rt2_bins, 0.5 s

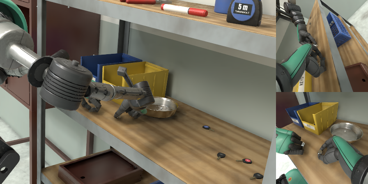R 448 -249 19, -24 63 -74, 93 36 0, 4, tips 15 34 124, 17 61 125, 7 45 63, -11 43 56, -22 42 51. L 405 -149 2, 42 4 -91, -23 97 -6, 3, tips 18 -33 106, 18 -58 108, 7 -45 63, -10 -43 56, -22 -42 51. Camera -277 -1166 493, 63 71 -32, 77 -63 9

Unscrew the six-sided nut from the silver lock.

0 128 128 128 128 128 128 255 128 128 128 128 128 128 128 128 128 128 128 128 128 128 128 128 129 128 128 128 128 217 128 134 129 127 120 128 128 129 131 128 130 130 127 128 129
